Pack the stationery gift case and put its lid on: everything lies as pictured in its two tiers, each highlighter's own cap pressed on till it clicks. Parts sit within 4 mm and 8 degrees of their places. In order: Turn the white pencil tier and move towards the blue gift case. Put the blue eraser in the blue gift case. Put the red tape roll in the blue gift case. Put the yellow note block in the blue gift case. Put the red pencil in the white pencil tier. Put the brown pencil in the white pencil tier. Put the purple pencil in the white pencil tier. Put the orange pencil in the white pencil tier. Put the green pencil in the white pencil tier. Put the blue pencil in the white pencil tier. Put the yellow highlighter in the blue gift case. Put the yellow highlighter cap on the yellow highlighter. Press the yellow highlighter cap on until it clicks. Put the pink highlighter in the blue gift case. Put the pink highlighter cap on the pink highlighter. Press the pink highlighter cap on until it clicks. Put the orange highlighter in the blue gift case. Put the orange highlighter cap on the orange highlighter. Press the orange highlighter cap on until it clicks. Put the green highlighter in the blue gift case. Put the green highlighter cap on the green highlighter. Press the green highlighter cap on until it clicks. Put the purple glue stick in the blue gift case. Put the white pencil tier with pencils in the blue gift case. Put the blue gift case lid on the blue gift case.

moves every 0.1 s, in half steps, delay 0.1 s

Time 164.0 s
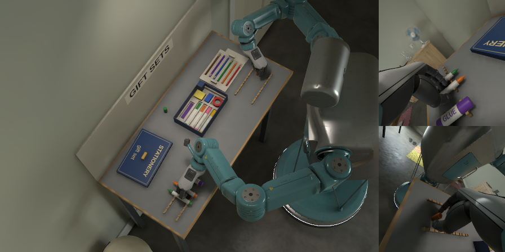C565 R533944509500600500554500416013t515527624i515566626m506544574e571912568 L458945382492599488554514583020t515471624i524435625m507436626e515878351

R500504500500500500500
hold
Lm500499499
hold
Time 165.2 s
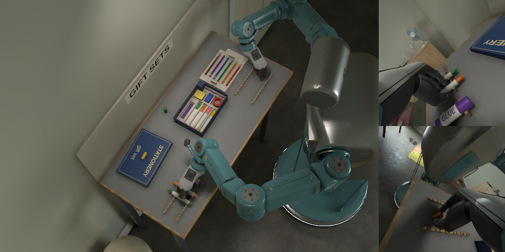C565 R533945510500600500554500416005t515532625i515561626m506544574e571913568 L458945382492599488554514583013t515468624i524440626m507440626e515879351

Rt500501499i500497499 Lt501496499i499502499m500502499
Rt501507498i501492497m500500499 Lt501489496i499504498m499503497
Rt501513496i502487495m500500497 Lt502483494i499506497m499505496
Rt502517495i503485494 Lt501485495i499506498
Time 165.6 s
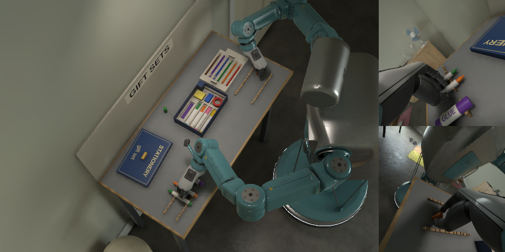C565 R533945510500600500554500416004t515532624i516558626m506544574e571913568 L458945382492599488554514583011t515467624i524441625m506441625e515879351

Rm500500497 Lt501486496i499507498m500507498
Rt502517494i503484494m500500497 L500490500
Rt502514495i502487495m500500497 L500474500
Rt501509497i500492497m500500497 L508462512502502503500m499507497
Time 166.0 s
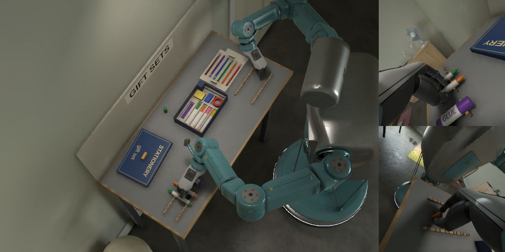C565 R533945510500600500554500416002t515534624i517557626m507544569e571913568 L458943382492599488554514583010t515466624i524442625m507441626e515878351

Rt501507498i500493498m500500497 L518456531508504512500
R500490500m500500497 L529458555516506521500e506478494
R500474500m500500497 L543468579523510528500e503484498
R495452496500504500500m500500497 L553480597527514533500e497496507
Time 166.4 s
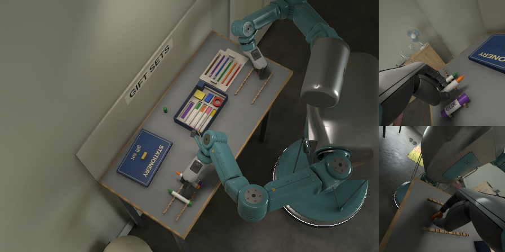C565 R533943509500600500554500416003t515534624i516558626m507544566e571912568 L462935391481598497556513582010t515466624i524442625m506441625e516875350

R488434489502512499500 L557488604530514535500e491510516
R472426473503526493500 L557494604533514536500e486518526
R450430454504546488500 L557498604535514534500e483520535
R435440442504558485500t501509498i502490497m500501499 L555500605535514532500e479526552
